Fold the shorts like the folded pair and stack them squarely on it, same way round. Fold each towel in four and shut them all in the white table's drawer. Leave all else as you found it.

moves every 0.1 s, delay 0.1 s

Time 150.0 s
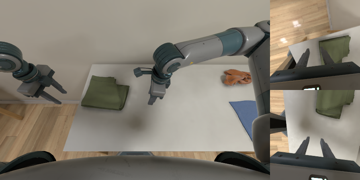C556 R524624317494600507512493599050e611554330 L409624317504600506511493599050e341555259 E500555

B492463500
B491458500
B490454500
B489449500
B488445500
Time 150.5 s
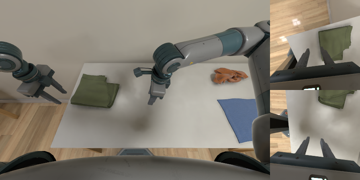C556 R524624317494600507512493599050e611554330 L409624317504600506512493599050e341555259 E500555

B487441500
B486438500
B485434499
B485431499
B484428500
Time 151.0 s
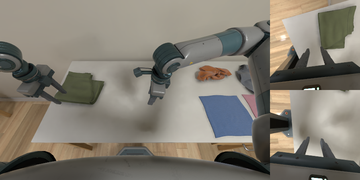C556 R524624317494600507512493599050e611554330 L409624317504600506511493599050e341555259 E500555

B484427500
B484425500
B484424499
B483423500
B483424500
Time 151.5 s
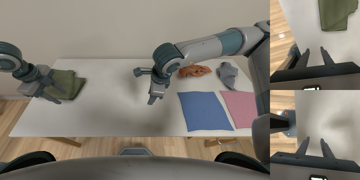C556 R523624317494600507512493599050e610554330 L409624317504600506511493599050e340555259 E500555

B483424500
B483424500
B483425500
B484427500
B485429499
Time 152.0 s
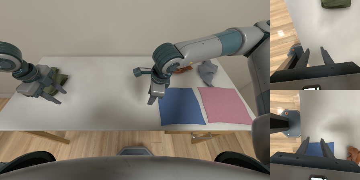C556 R523624317494600508512493599050e610554331 L409624317504600506511493599050e340555259 E500555

B485431499
B486434500
B486438500
B487441500
B488445499
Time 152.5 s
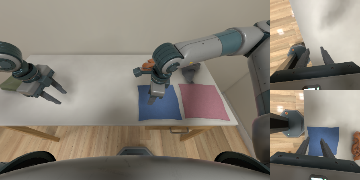C556 R523624317494600507512493599050e609554331 L409624317504600506511493599050e340555259 E500555

B489449500
B490454500
B491459500
B492465500
B493470500
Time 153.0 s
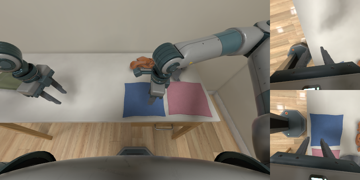C556 R523624317493600507512493599050e609554331 L409624317504600506511493599050e340555259 E500555

B494475500
B496480500
B497487500
B499493500
hold
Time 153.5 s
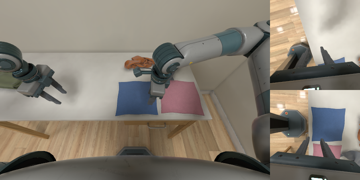C556 R523624317493599508512493599050e609554331 L408624317504600506511493599050e339555259 E500555

hold
hold
hold
hold
hold
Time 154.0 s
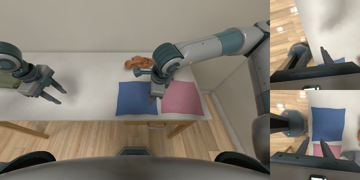C556 R523624317494600507512493599050e610554331 L409624317504600506511493599050e340555259 E500555

hold
hold
E499500
E487497
E465490
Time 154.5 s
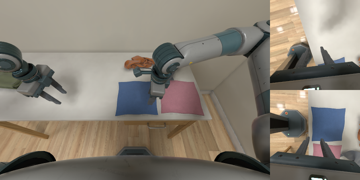C556 R522624317494600507511493599050e609554332 L408624316504600506511493599050e340555257 E500555

E433481
E401471
E373463
E351456
E338453
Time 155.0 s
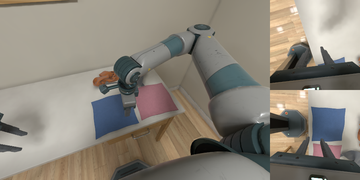C548 R479627314491600504463493592050e548557368 L378627259501600508462493592050e346558175 E471547

E334452
E340453
E355458
E378464
E409474
